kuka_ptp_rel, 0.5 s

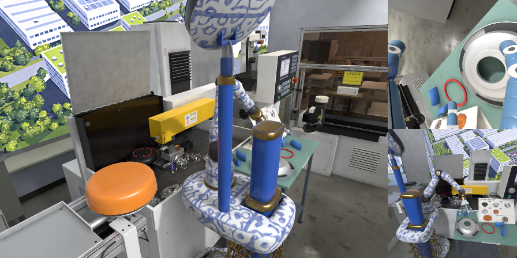R joints 59 29 -29 110 -44 41 -62, -41 -488 332, -63 -25 -74, 74 11 -67, 142, tips 0 -82 147, 71 41 147, -71 41 147. Torso joints 557. Base. Camera -473 820 947, 59 -71 -38, -78 -63 -4

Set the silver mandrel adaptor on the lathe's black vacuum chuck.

PTP_REL {A1 28.42, A2 9.09, A3 16.09, A4 -17.51, A5 29.12, A6 9.99, A7 0.07}
